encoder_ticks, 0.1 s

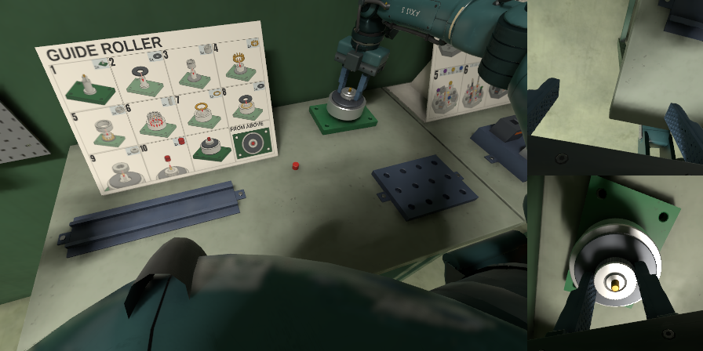R joints 94 41 -107 46 -78 82 -115, 595 -417 90, 0 0 -100, -88 -48 0, 40. L joints 106 91 -99 133 -85 96 -138, 299 353 146, 0 0 -100, 0 -100 0, 110. Torso joints 395. Base. Head -17 52. Camera 101 -22 467, 59 -18 -78, -29 -96 0
3122,2516,835,2575,1162,2985,744,40,3259,3081,923,3560,1082,3137,483,110,395,0,0,2048,1853,2635

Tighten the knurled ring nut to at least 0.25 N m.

3137,2512,800,2577,1187,2974,1025,31,3261,3080,924,3559,1084,3138,483,110,394,0,0,2048,1854,2635
